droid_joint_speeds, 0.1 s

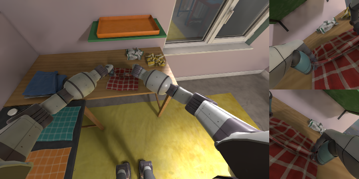R joints 50 24 -58 82 3 -62 65, 807 -81 31, 20 -2 -98, 97 -13 20, 0, tips 21 51 151, 29 70 153, 6 69 153. L joints 52 32 -61 79 18 -44 49, 824 145 29, 21 -3 -98, -97 12 -21, 0, tips 21 -52 152, 30 -70 155, 6 -65 153. Torso joints 559. Base. Head -6 54. Camera 114 -7 749, 58 -6 -81, -10 -100 0

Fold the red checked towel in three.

[0.05, -0.02, 0.02, -0.01, 0.22, -0.11, -0.13, 1.00, -0.010, -0.090, 0.040, 0.010, 0.060, 0.020, -0.002, 0.024, 0.012, 0.04, 0.01, -0.02, 0.02, 0.13, -0.08, -0.06, 1.00, -0.020, 0.090, 0.050, -0.002, -0.061, 0.034, 0.000, -0.031, 0.013, 0.000, 0.000, 0.000, 0.00, 0.00, 0.00]
